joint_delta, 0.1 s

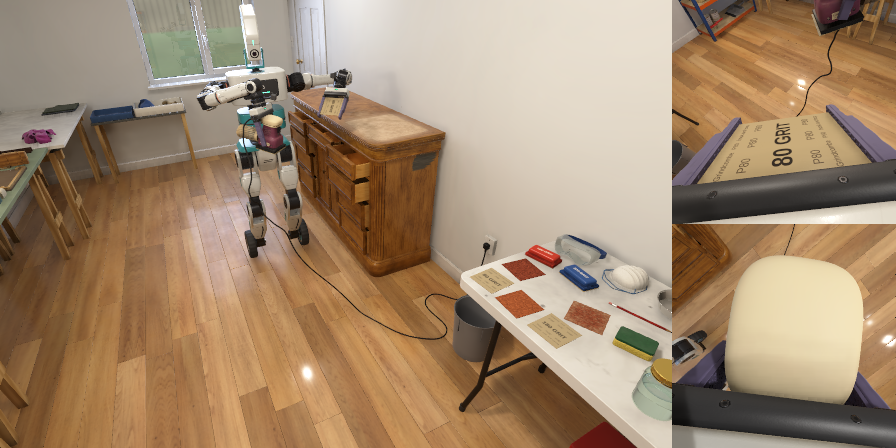R joints 93 16 -74 65 -95 96 4, 591 -70 1062, 13 13 -98, 70 -71 -1, 98. L joints 136 93 -124 120 -70 54 -21, 468 291 1101, 54 -54 -64, -71 -71 0, 111. Torso joints 388. Base. Camera 2417 -412 1669, -80 29 -52, 36 93 -4

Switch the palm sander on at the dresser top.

R504499501502500505503490 L500503501501500501499489 B505500525
